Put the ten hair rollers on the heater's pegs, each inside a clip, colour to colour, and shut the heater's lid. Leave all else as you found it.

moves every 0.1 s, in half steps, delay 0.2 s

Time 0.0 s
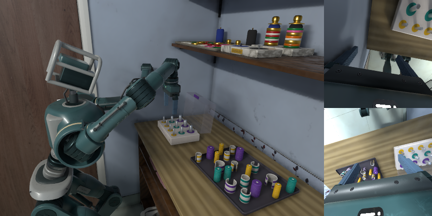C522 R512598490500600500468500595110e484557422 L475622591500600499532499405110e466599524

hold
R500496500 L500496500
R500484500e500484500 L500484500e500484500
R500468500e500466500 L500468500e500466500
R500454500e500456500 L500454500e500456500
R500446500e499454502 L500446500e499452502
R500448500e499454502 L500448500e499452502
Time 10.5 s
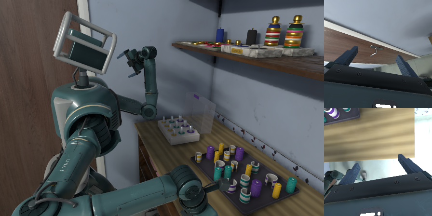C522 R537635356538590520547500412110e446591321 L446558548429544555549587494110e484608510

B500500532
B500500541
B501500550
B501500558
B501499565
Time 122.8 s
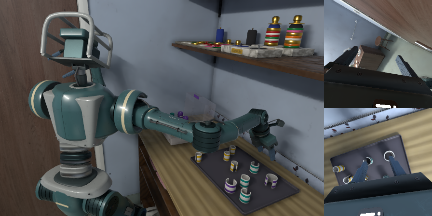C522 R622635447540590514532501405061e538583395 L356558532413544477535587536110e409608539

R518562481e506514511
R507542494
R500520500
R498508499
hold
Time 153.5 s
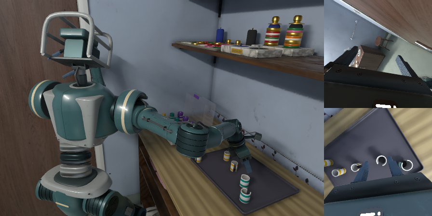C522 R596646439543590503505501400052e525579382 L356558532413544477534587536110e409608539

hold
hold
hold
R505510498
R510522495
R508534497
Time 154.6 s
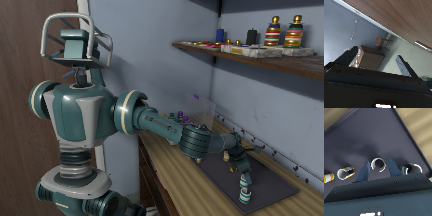C522 R598660438543590502505500400047e528582385 L356558532413544477534587536110e410608539

R500500500
R500500500500500500487
hold
hold
hold
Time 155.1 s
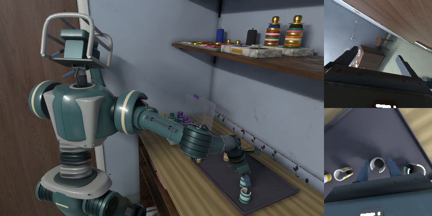C522 R598662438543590503505500400042e529582385 L356558532413544477534587536110e410608539

hold
R502500501500500500495
hold
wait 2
R500470500
R499436502e482494485
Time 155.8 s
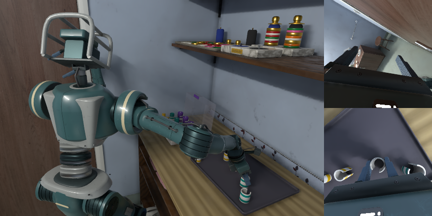C522 R598662438543590503505500400037e529582385 L356558532413544477534587536110e410608539

R495412507e484492487
R491406518e488486491
R479412537500498500500e498490499
R467422556500496500500
R458444574500496500500
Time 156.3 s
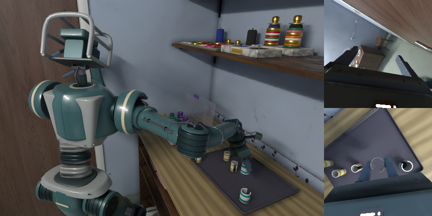C522 R596642441543590503505500400037e526580383 L356558532413544477534587536110e409608539

R451464586500494500500
R447480591500494500500
R445492592499494502500
R445498592499492502500
R447500593500492500500e550514565
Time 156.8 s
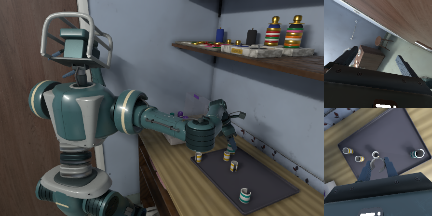C522 R584630462543590505510500401037e532578389 L356558532413544477534587536110e410608539

R447502593502494501500
R446502595502494501500
R447500593500492500500
R445502592500492500500
R445502592500494500500
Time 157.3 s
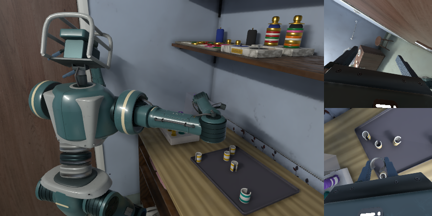C522 R569630487543590507516500401037e545581406 L356558532413544477534587536110e410608539

R445502592500494500500
R447500593500492500500
R447500593502492501500e512508606
R447500591502494501500
R447500593500494500500
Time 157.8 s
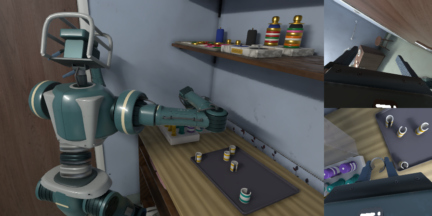C522 R555631513542590510523500403037e554585433 L356558532413544477535587536110e410608539

R445502592500492500500
R445500592500492500500
R447500591500494500500
R447500593503496499500
R448500589503496499500
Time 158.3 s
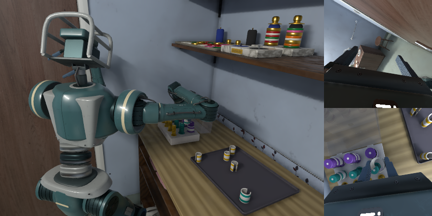C522 R540631538541590512529500404037e552588462 L356558532413544477535587536110e410608539

R453500581e461496579
R466500560
R477500538
R488500519
hold
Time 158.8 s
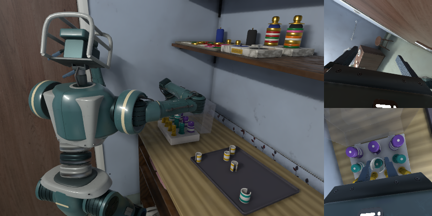C522 R528631558541590514531500405037e542588485 L356558532413544477535587536110e410608539

hold
hold
R501510498
R501520496
R501524496
R501522498
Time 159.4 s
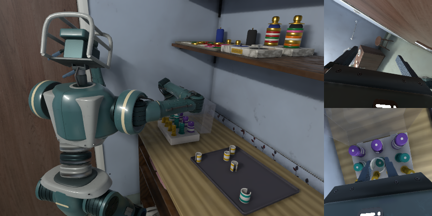C522 R528631560541590514531501405037e541588487 L356558532413544477535587536110e410608539

R500528500
R500540500
R500552500
R500556500
R500548500
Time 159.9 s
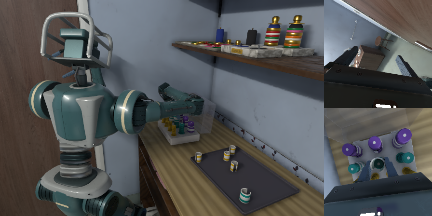C522 R528639559541590514531501405037e541592486 L356558532413544477534587536110e409608539

R500534500500500500515
R500516500
hold
hold
hold
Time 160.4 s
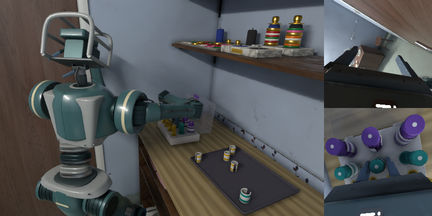C522 R528650559541590514531500405048e540596486 L356558532413544477534587536110e410608539

hold
R500482500
R500462500
R500436500
R502422494
R516432463
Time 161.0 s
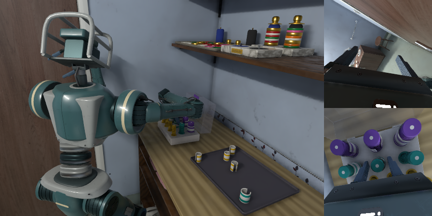C522 R528646560541590514531501405052e541595486 L356558532413544477534587536110e410608539

R534454430
R543476407499504502500
R545488402497506501500e539488410
R545496402498508499500e533490405
R545500402500510500500e529488398
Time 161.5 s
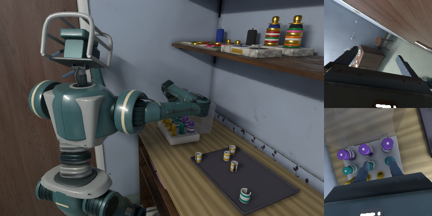C522 R534631546541590514530501405052e548589474 L356558532413544477534587536110e410608539

R544502399500512500500
R544500399497512501500
R545498402497512501500
R546500400500512500500
R546500400500512500500
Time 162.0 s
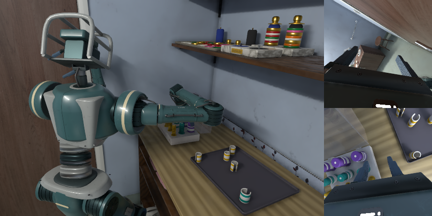C522 R545631519542590510521501402052e554586447 L356558532413544477534587536110e410608539

R545500402500514500500
R545500402498514499500
R545500402498512499500
R545498402500512500500
R543498401500512500500
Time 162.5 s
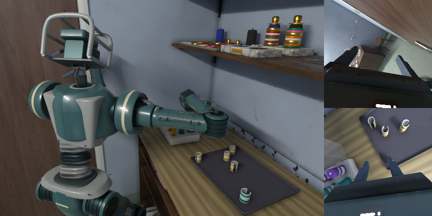C522 R557631492543590505509501400052e550583417 L356558532413544477534587536110e410608539

R543500401500512500500
R546500400500514500500
R546500400500514500500e436492432
R545500402498512499500e438496439
R545500402498512499500e441498449
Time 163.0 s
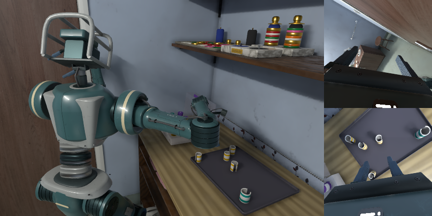C522 R569631465543590500498501400052e534578391 L356558532413544477534587536110e410608539

R546500400500512500500e443498458
R545506402500512500500e446500462
R545514402500512500500e455504472
R543528407498510499500
R540542415499508497500
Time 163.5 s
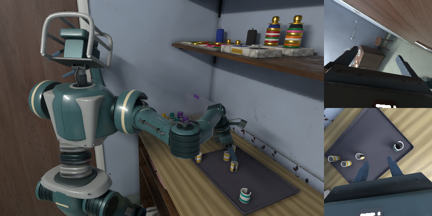C522 R581631438543590495487501401052e518578378 L356558532413544477534587536110e409608539

R531560433501506498500
R521572452500504500500
R510564474e504520501
R504544491e504518501
R500522500
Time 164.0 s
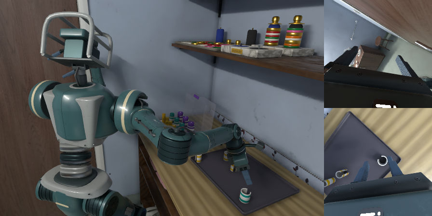C522 R590645418542590492480501402052e512580374 L356558532413544477535587536110e409608539

hold
hold
hold
R499510497
R500524496
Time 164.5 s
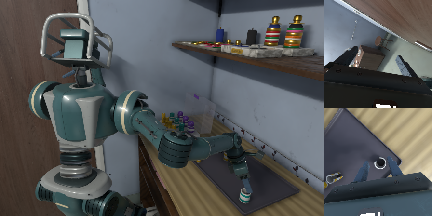C522 R591651417542590491480500402052e512582374 L356558532413544477534587536110e410608539

R500538496
R501544498500500500494
R500538500
R500526500
R498514499
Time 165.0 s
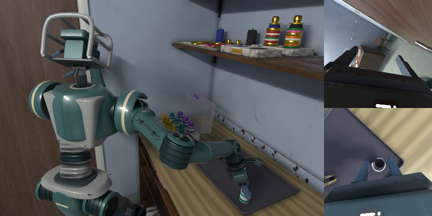C522 R591659416542590491480500402047e514584375 L356558532413544477534587536110e410608539

hold
hold
R500498500500500500488
hold
R500500500
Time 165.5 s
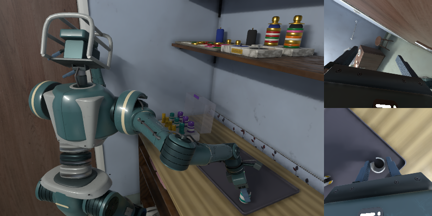C522 R591662416542590491480500402046e514585375 L356558532413544477534587536110e410608539

hold
hold
R500502500500500500495
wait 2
R502470501e491496494
R501436503e486486492 Le501498498
R496410509e485476494
R490402520
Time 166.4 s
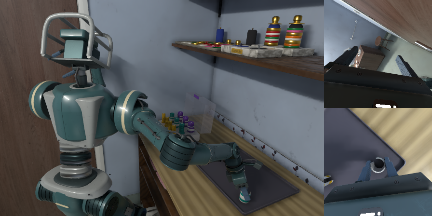C522 R591659416542590491480500402037e514585375 L356558532413544477534587536110e410608539

R481408542500496500500
R471422564500492500500
R464444582500490500500
R458466595500488500500e534498518
R454484600500486500500e544502526
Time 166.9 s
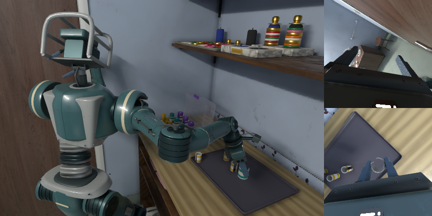C522 R587635424543590493483500402037e512577374 L356558532413544477534587536110e410608539

R454494602501486503500e552502533
R452500601501486503500e559506542
R453500604500486500500
R453500604500486500500
R452502601500486500500
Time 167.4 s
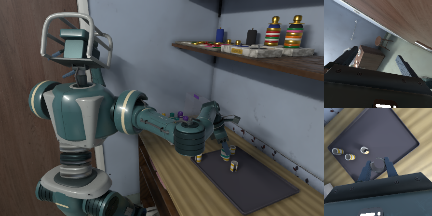C522 R575630451543590498495500400037e525578382 L356558532413544477534587536110e410608539

R454502602500486500500
R454502602500484500500
R454500602501484503500
R452500601501486503500
R454500602500486500500
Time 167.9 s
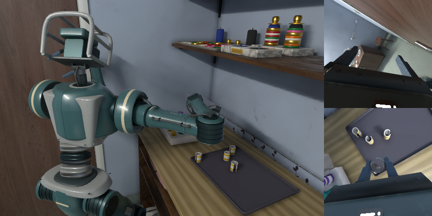C522 R562630479544590503508500400037e543579403 L356558532413544477534587536110e410608539

R453502604501484498500
R454502602500486500500
R452500601500486500500
R452500601502486501500
R454500602502488501500e496510610
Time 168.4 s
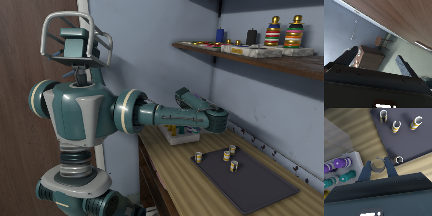C522 R550631507542590509521500402037e554585433 L356558532413544477535587536110e410608539

R456500597500492500500
R459500589501494498500
R469500569
R480500546
R489500522
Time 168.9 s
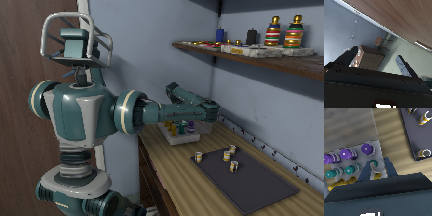C522 R537631534541590513530500405037e552588462 L356558532413544477535587536110e410608539

hold
hold
hold
hold
R501512498
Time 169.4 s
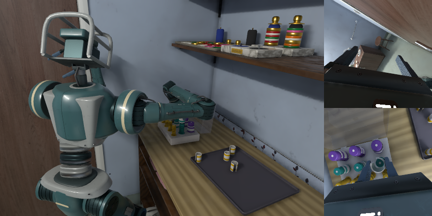C522 R535631540541590514531500405037e550588469 L356558532413544477534587536110e410608539

R501522498
R501522498
R501520498
R498528499
R498540499
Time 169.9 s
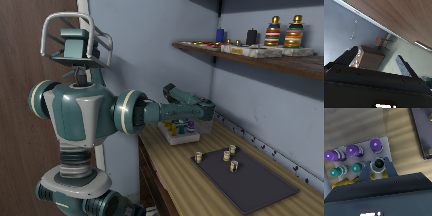C522 R535634540541590514531500405037e550590468 L356558532413544477534587536110e410608539

R500552500
R500556500
R500548500
R500534500500500500515
R500518500
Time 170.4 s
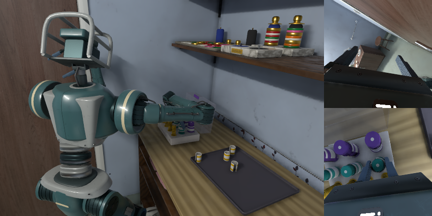C522 R535647540541590513531500405037e550594468 L356558532413544477534587536110e410608539

hold
hold
hold
hold
R500482500
R500460500
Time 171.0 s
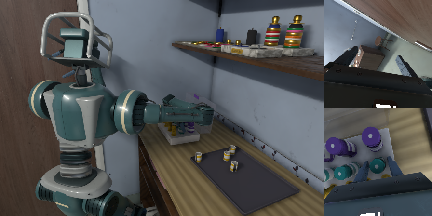C522 R535650540541590513531500405052e549596468 L356558532413544477534587536110e410608539

R500436500e504470500
R506422496500500500495
R529432475
R553454452
R570476437500504500500
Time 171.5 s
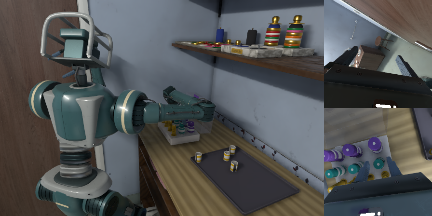C522 R536636539541590514531501405047e550591467 L356558532413544477534587536110e410608539

R575488435500506500500
R576496433499506502500
R576498433500506500500
R576500433500508500500
R576500433500508500500
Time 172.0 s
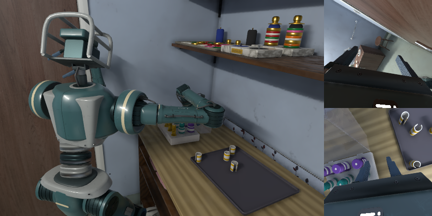C522 R555631521541590512527501404047e554587446 L356558532413544477534587536110e410608539

R576500431500508500500
R576502431498508499500
R574510432498508499500
R573518434501506498500
R570534437501506498500
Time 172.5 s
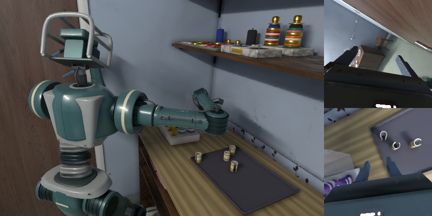C522 R575631503542590509520500402047e552584425 L356558532413544477534587536110e410608539

R563548443500508500500
R547564456
R531570471500504500500
R515558484
R504540495
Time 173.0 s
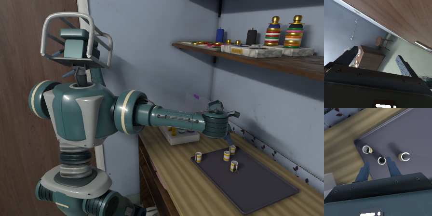C522 R591644488542590507515500401047e549581414 L356558532413544477534587536110e410608539

R500520500
hold
hold
hold
R498510499
R498524499
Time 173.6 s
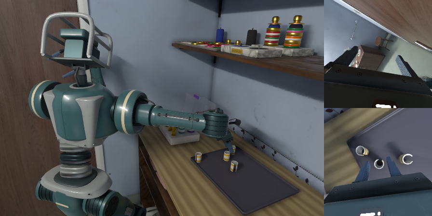C522 R592651487543590507514501401047e549581414 L356558532413544477534587536110e410608539

R500536500
R500540500500500500493
R499536502
R498526499
R500512500
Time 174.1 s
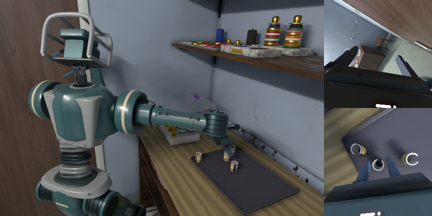C522 R592659487543590506514500401041e550582416 L356558532413544477534587536110e410608539

hold
hold
R500500500500500500487
hold
hold
hold
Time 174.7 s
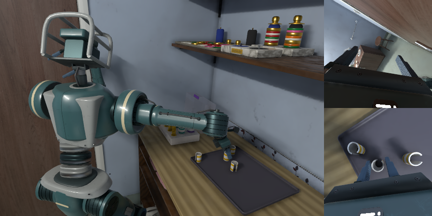C522 R592661487543590506514500401038e550583417 L356558532413544477534587536110e410608539

hold
R500502500500500500495
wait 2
R500470500
R499436502e494496478
R495412507e494496478
R487406516e497500490
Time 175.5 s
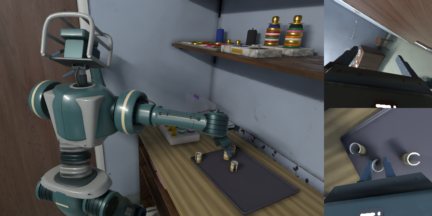C522 R592657487543590506514500401030e550582416 L356558532413544477534587536110e410608539

R473412530500498500500
R458424546
R444444562500496500500
R436462570
R432480574498496499500
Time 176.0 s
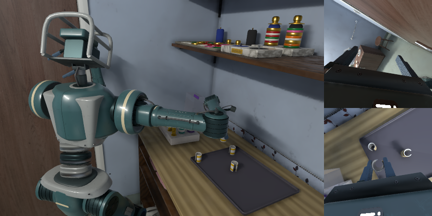C522 R585634495543590507515501401030e550582416 L356558532413544477534587536110e410608539

R432490576500494500500
R430498576500494500500
R428500575500496500500
R427502577500496500500
R429502577500494500500e499502590
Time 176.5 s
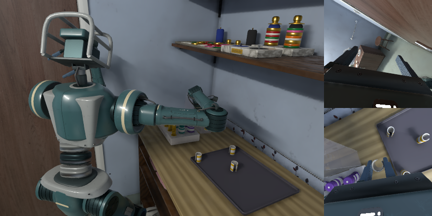C522 R566630515542590509520500402030e554585434 L356558532413544477534587536110e410608539

R430500576500494500500e492500591
R430498576502496501500e485506589
R430500576501496503500e480508589
R430504576500494500500
R430502576500494500500
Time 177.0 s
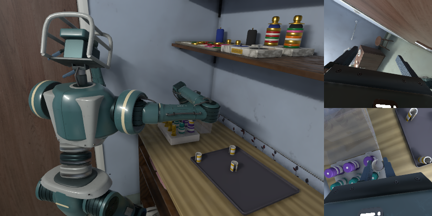C522 R547630536542590511524501403030e553587459 L356557532413544477534587536110e410608539

R430498576500494500500
R428500575
R429502577503496499500
R430500576502496501500
R430500574500496500500
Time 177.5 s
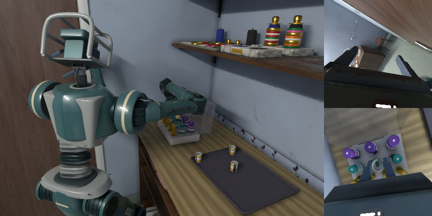C522 R528631557541590512528500404030e543589483 L356558532413544477535587536110e410608539

R434500571500496500500
R440500565
R455498549503498499500
R470500533
R485500516
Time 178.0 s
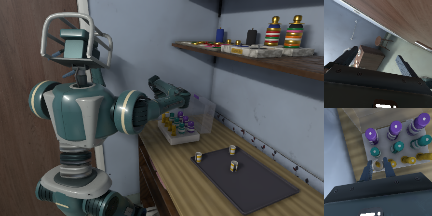C522 R510631576541590513531500405030e526589503 L356558532413544477535587536110e410608539

R496500505
hold
hold
R498510495
R495522492
R496524494
